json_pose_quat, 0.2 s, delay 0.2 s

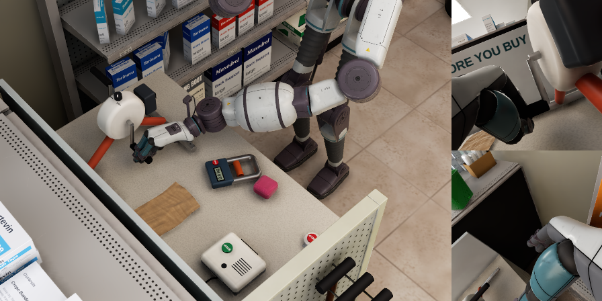R 667 -384 1221, 44 60 -67, 51 -78 -36, 119, tips 21 -14 152, 30 130 154, 6 130 155. L 874 4 822, 61 -25 -76, -78 1 -63, 0, tips 22 -52 151, 25 -68 153, 9 -58 79. Camera 1572 1135 2453, -43 -47 -77, -73 68 0
{"right": {"position": [0.667, -0.384, 1.221], "rotation": [0.268, -0.892, -0.194, -0.307], "gripper": 0.119, "thumb": [0.021, -0.014, 0.152], "index": [0.030, 0.130, 0.154], "middle": [0.006, 0.130, 0.155]}, "left": {"position": [0.874, 0.004, 0.822], "rotation": [0.152, -0.628, 0.695, -0.315], "gripper": 0.000, "thumb": [0.022, -0.052, 0.151], "index": [0.025, -0.068, 0.153], "middle": [0.009, -0.058, 0.079]}}

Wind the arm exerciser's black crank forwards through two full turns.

{"right": {"position": [0.666, -0.384, 1.223], "rotation": [0.268, -0.892, -0.194, -0.308]}, "left": {"position": [0.783, 0.005, 0.878], "rotation": [0.133, -0.636, 0.696, -0.306], "thumb": [0.024, -0.070, 0.144], "index": [0.028, -0.051, 0.146], "middle": [0.009, -0.055, 0.078]}}
